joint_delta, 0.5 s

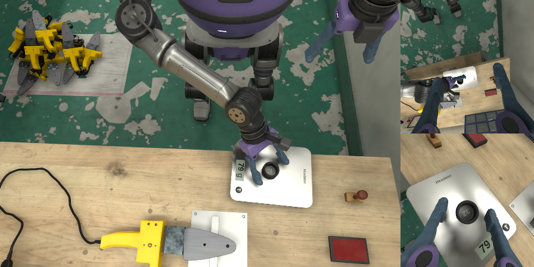R joints 70 -1 -88 55 -124 43 26, 648 108 43, 49 41 -77, 64 -77 0, 77. L joints 109 42 -92 101 106 -98 59, 471 205 298, 0 0 -100, 0 100 0, 100. Torso joints 286. Camera 836 -24 761, -37 -8 -93, -6 100 -6

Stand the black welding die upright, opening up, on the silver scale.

R527539509585494545537500
